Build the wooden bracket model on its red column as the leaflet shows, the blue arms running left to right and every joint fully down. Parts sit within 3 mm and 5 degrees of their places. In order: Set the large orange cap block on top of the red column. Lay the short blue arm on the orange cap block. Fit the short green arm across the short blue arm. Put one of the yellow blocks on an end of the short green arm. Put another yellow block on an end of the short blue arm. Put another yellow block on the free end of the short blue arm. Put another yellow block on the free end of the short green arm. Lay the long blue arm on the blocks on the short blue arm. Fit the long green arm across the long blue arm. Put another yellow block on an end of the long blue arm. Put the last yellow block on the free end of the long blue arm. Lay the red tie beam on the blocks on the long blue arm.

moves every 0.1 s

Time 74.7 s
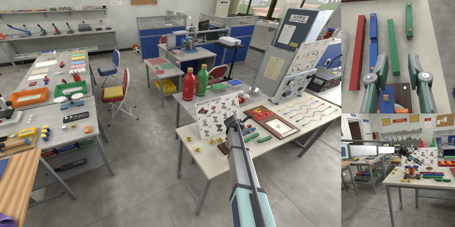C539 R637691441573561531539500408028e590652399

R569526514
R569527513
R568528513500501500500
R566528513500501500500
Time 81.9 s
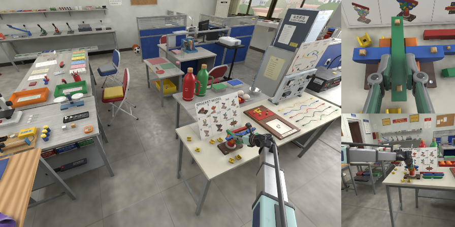C539 R615696430467562572591500541019e621656368

R500501500500500500513
hold
hold
R500500500
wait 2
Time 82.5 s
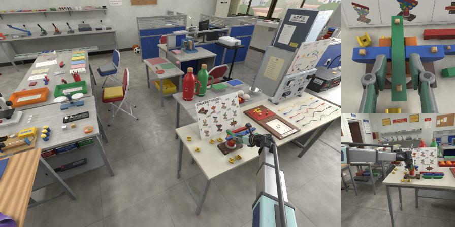C539 R615697430467562572591500541032e621657368

R498489502502501500500
R496476504505502501518
R491464511514505501500
R488457516522509501500
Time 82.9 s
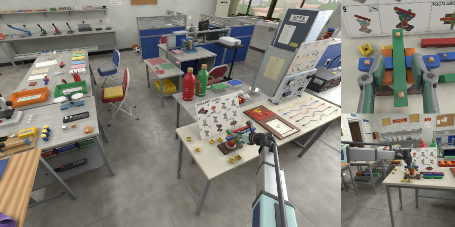C539 R613689432469555577592497539047e620654367

R488456518527514501500
R493459514528519502500
R500467507526524502500
R507477498522528502500
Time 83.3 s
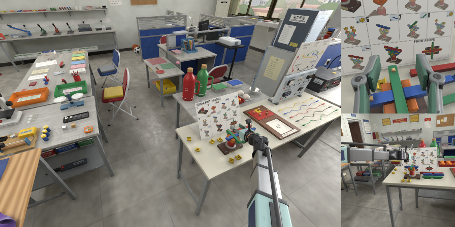C539 R611676437486529595598491517050e609654361

R513491488515532503500
R515505478508534504500
R514523469500534506500
R510535463493532508500
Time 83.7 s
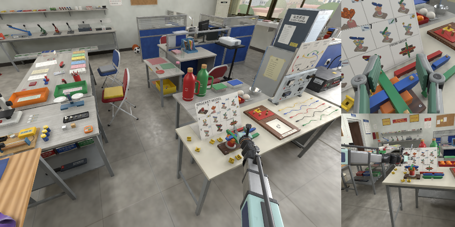C539 R615678430520521596598495481050e596659354

R505536467491525507500
R500530474491517506500
R498524481492510505500
R496521485492507504500
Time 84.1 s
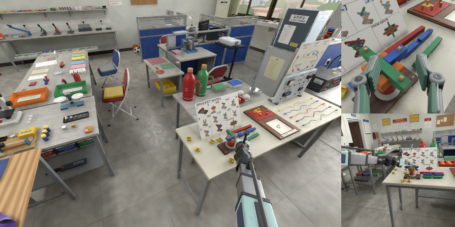C539 R615687422536531588593499463050e588663349

R495520486493506504500
R495519487493505504500
R492525482491506505500
R487536474487508507500
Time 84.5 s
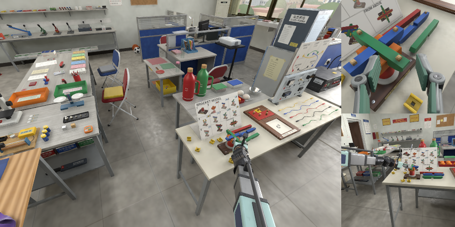C539 R614694417540540583590500457050e585664347

R481545468483508509500
R477549466482507510500
R478545470484505509500
R481538477487504507500
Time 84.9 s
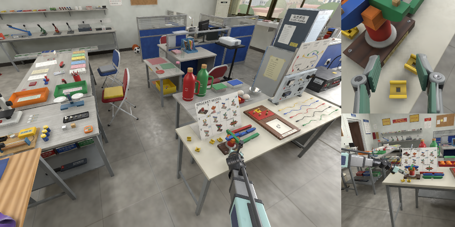C539 R607709407541558571587500450050e578667344

R488526485492502505500
R494516492495501503500
hold
hold
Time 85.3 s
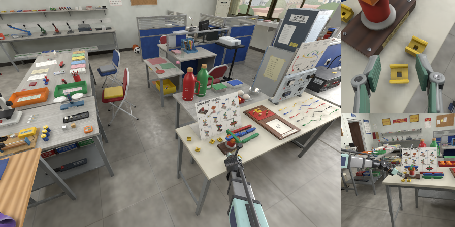C539 R605714404540563567586500449050e576670343

hold
hold
R500506500
R500514500
R500521500
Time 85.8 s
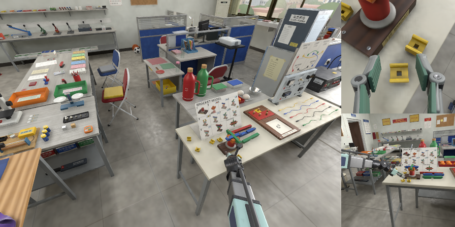C539 R605716404539563567586500449050e576671343

R500525500500501500500
R499524500
R499520500
R499513500500500500500
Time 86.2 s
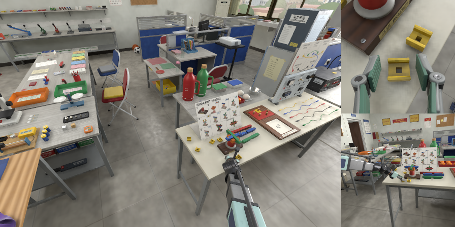C539 R605722404540563567586500448050e576677344

hold
R500502500
R500500500500500500460
R500500500500500500460
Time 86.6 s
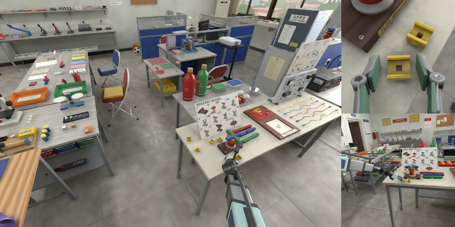C539 R605725404540563567586500449050e576679344

R500500500500500500460
R500501500500500500460
hold
hold
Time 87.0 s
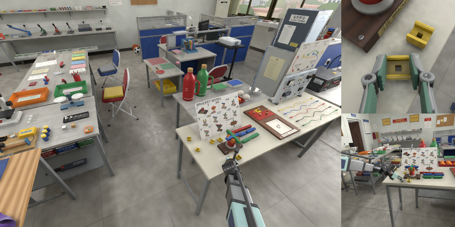C539 R605725404540563567586500449031e576679344

hold
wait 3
R500493500
R500483500
R500468501
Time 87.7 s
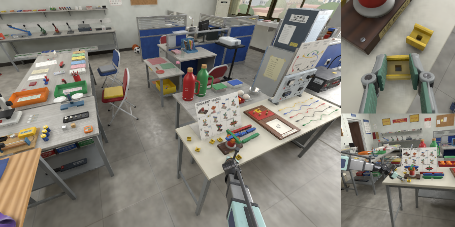C538 R604721401541563566585500447031e574676341

R500456502500501500500
R501447505500502500500
R501441509500504500500
R501439515500506500500
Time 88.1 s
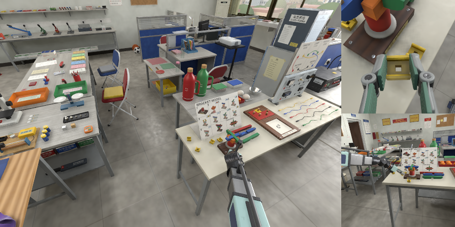C539 R605705406542563565584500446031e576664345

R501441522500509499500
R501447533500513499500
R502455542501517499500
R502467552501520500500
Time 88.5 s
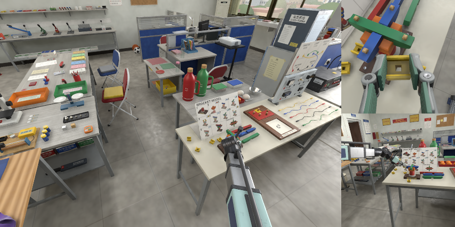C539 R605689416551563559576500435031e572650356

R503479558501523500500
R502489562500524500500
R502495563500525499500
R502500558500524499500
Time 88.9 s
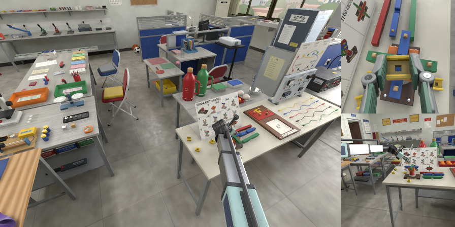C539 R606685435564563544556500417031e567646382

R502505551501521499500
R501510537501515500500
R501513523500509500500
R500511510
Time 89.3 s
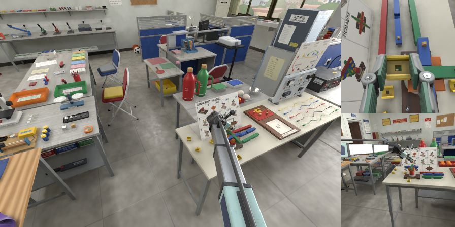C539 R607688447571563533542500409031e564649403

hold
hold
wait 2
R500503501
R500505501
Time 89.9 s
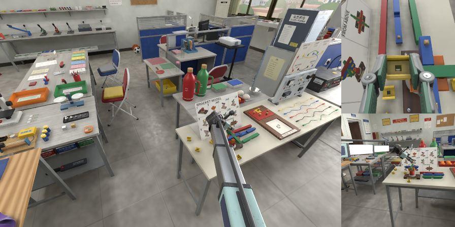C539 R606689447571563532541500409031e564650404

R500507501501500500500
R500507500
R500507500
R500507500
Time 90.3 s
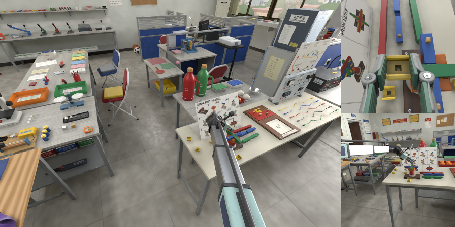C539 R606691448571563533541501409031e564652404

R500506500
R500504500
R500503500
hold
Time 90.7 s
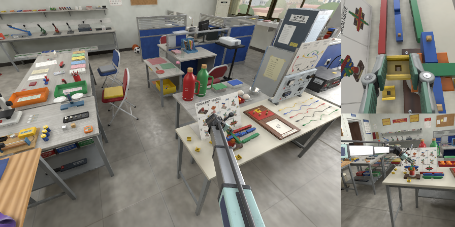C539 R606693448571563533542501409031e564653404

hold
R500501500500500500513
hold
hold
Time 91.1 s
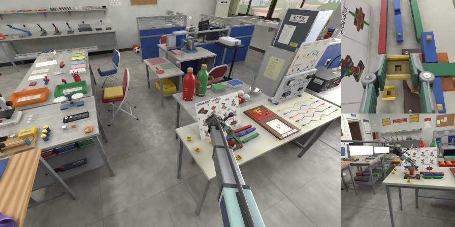C539 R606693448571562533542501409031e564654404

hold
hold
hold
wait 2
R499489500
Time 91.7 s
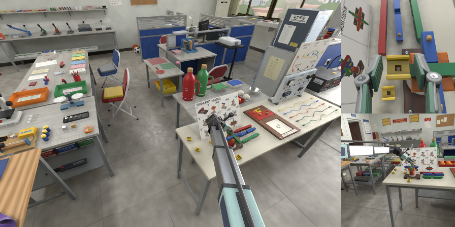C539 R606693448571563533542501409044e564654404

R495478500500497500506
R479474499500489499500
R462479498500479499500
R448495497500471499500
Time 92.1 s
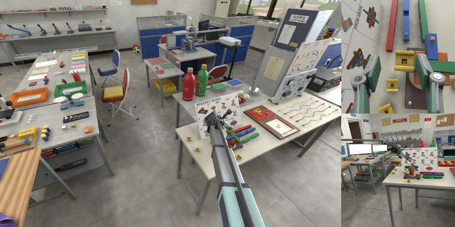C538 R600685445567562540552500414050e560647398

R444513496500469499500
R450533497500472499500
R458548497501477500500
R472556498501483500500
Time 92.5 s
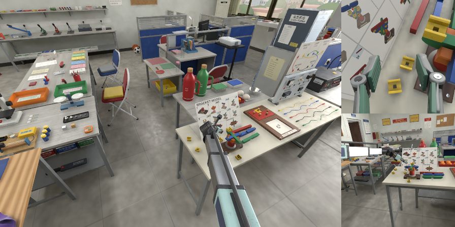C539 R584696446552561560576500435050e554655389

R482559498500489500500
R490552499
R495542500
R498526500500499501500
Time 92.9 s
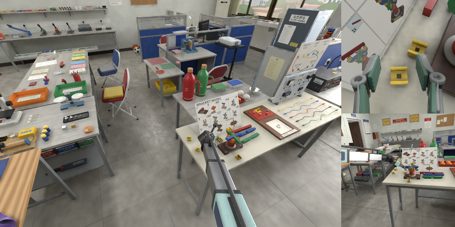C539 R580712446548561563580499440050e553669386

hold
hold
hold
hold
hold
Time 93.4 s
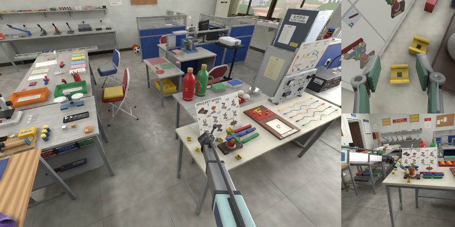C539 R580714446547562563580500440050e553672386

R500508499
R500515499
R500523499
R500525500
